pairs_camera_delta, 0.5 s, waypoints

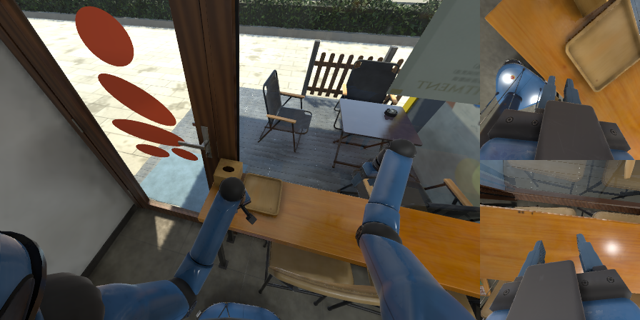R 525 94 796, 0 56 83, 100 -2 2, 60. L -7 191 748, 7 46 88, 89 -43 15, 19. Base. Camera 1741, 0 -68 -73

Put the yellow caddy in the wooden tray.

R: position x=+1 y=+0 z=+0 rotation rx=+0.2 ry=+0.3 rz=+0.3 | L: position x=+1 y=+0 z=+0 | base forward=-9 left=-103 turn_left=-2.4
